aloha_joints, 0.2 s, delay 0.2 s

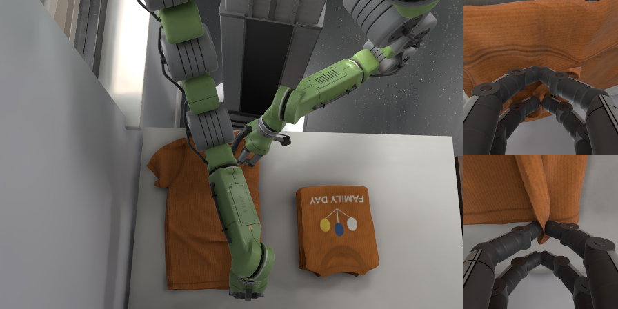R joints -27 32 7 57 144 96 82, 625 50 53, 29 2 -96, -12 99 -1, 0, tips 18 -5 147, 18 10 148, -18 4 147, -18 -5 147. L joints -49 -37 11 128 156 81 32, 283 -27 70, 37 -40 -83, 93 18 33, 0, tips 18 4 147, 18 -6 148, -18 -7 148, -18 9 148. Torso joints 745. Base. Camera 562 1 1203, -24 -4 -97, -17 99 0
[-0.858, -0.648, 0.198, 2.234, 2.714, 1.421, 0.563, 0.00, 0.018, 0.004, 0.147, 0.018, -0.006, 0.148, -0.018, -0.007, 0.148, -0.018, 0.009, 0.148, -0.473, 0.550, 0.124, 0.999, 2.520, 1.673, 1.424, 0.00, 0.018, -0.005, 0.147, 0.018, 0.010, 0.148, -0.018, 0.004, 0.147, -0.018, -0.005, 0.147, 0.745, 0.000, 0.000, 0.000]

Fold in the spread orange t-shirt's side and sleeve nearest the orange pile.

[-0.855, -0.641, 0.183, 2.214, 2.737, 1.376, 0.578, 0.00, 0.018, -0.021, 0.132, 0.018, 0.030, 0.123, -0.018, 0.031, 0.122, -0.018, -0.030, 0.123, -0.470, 0.551, 0.115, 0.990, 2.532, 1.653, 1.423, 0.00, 0.018, 0.021, 0.132, 0.018, -0.027, 0.125, -0.018, -0.031, 0.123, -0.018, 0.029, 0.124, 0.745, 0.000, 0.000, 0.000]
